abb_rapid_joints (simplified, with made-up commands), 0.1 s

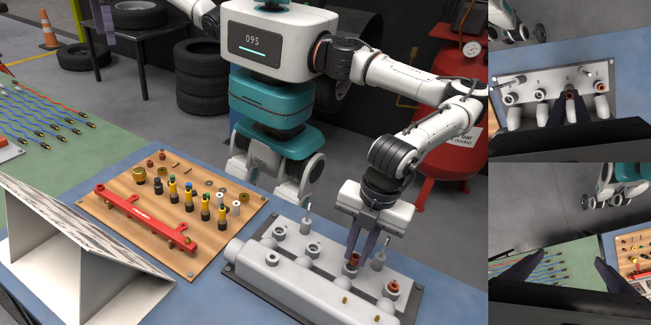R joints 163 74 -134 97 -70 115 -145, 350 -460 307, 0 0 -100, 26 97 0, 128. L joints 83 87 -84 97 89 -89 18, 385 516 74, 0 0 -100, -14 99 0, 19. Torso joints 389. Base. Camera 897 636 651, -61 -53 -60, -67 74 4
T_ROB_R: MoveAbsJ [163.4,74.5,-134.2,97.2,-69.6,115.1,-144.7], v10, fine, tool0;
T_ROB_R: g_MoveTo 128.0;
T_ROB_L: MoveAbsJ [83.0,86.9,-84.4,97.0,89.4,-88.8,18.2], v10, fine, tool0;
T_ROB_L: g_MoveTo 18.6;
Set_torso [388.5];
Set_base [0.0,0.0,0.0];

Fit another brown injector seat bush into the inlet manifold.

T_ROB_L: MoveAbsJ [82.7,86.8,-84.6,97.0,89.4,-88.4,18.2], v20, fine, tool0;
T_ROB_L: g_MoveTo 0.0;
